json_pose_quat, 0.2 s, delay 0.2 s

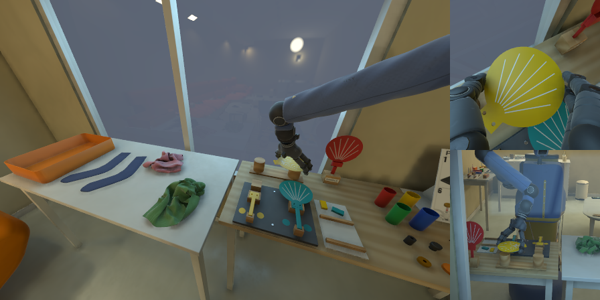R 886 -85 115, 47 -29 -84, -52 -85 1, 143, tips 0 -84 177, 15 82 178, -15 81 179. Camera 142 28 579, 81 30 -50, 34 -94 0
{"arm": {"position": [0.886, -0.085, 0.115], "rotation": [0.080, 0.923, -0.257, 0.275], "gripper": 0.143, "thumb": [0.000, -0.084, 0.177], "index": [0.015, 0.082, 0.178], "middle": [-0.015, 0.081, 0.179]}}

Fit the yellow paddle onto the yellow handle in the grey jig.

{"arm": {"position": [0.854, -0.049, 0.111], "rotation": [0.036, 0.951, -0.119, 0.282], "gripper": 0.128, "thumb": [0.000, -0.078, 0.179], "index": [0.015, 0.077, 0.180], "middle": [-0.015, 0.077, 0.180]}}
